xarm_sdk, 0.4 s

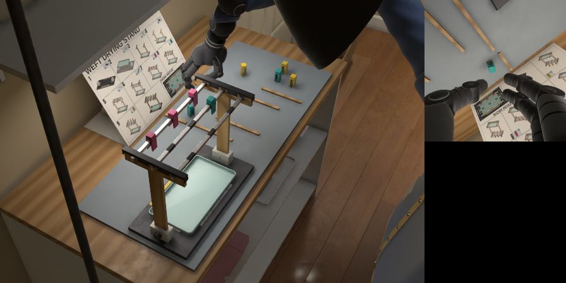R 864 -349 174, 32 0 -95, 70 67 24, 25, tips 0 -24 176, 15 23 178, -15 24 178. Base. Camera 248 908 1318, 29 -64 -71, -91 -41 0
arm.set_servo_cartesian([864.2, -349.2, 173.9, 165.9, 12.4, 130.7])
arm.set_gripper_position(142)
arm.move_thumb(0.0, -24.5, 176.4)
arm.move_index(15.2, 23.3, 178.0)
arm.move_middle(-15.2, 23.6, 178.4)
base.move(0.0, 0.0, 0.0)

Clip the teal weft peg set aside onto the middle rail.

arm.set_servo_cartesian([895.5, -359.7, 94.8, 167.3, 12.6, 118.6])
arm.set_gripper_position(141)
arm.move_thumb(0.0, -24.4, 176.4)
arm.move_index(15.2, 23.9, 177.6)
arm.move_middle(-15.2, 23.5, 178.5)
base.move(-0.1, 0.0, 0.0)
